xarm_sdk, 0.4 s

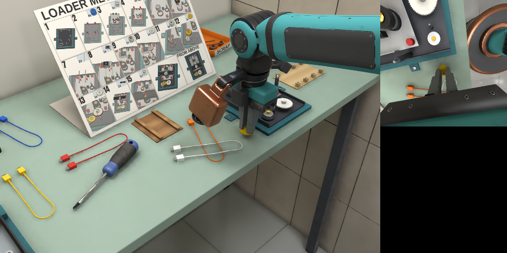R 365 299 879, 0 0 -100, -63 -78 0, 11. Base. Camera -414 302 1460, 79 13 -61, 16 -99 0
arm.set_servo_cartesian([364.6, 298.6, 878.6, -179.9, 0.0, -38.9])
arm.set_gripper_position(83)
base.move(0.0, 0.0, 0.0)

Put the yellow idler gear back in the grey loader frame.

arm.set_servo_cartesian([408.7, 262.7, 920.7, -179.9, 0.0, -39.0])
arm.set_gripper_position(0)
